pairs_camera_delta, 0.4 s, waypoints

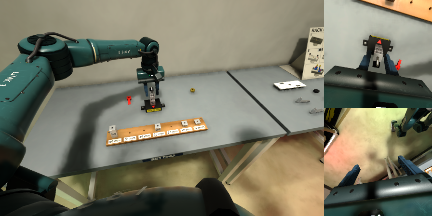R 489 189 6, 0 71 70, -95 -21 22, 110. L -47 -72 654, 1 71 70, -98 14 -13, 37. Base. Head 18 44. Camera 500, 0 -71 -70

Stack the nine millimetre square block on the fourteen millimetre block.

L: position x=+26 y=+15 z=-42 | head pan=-0.2 tilt=+0.0
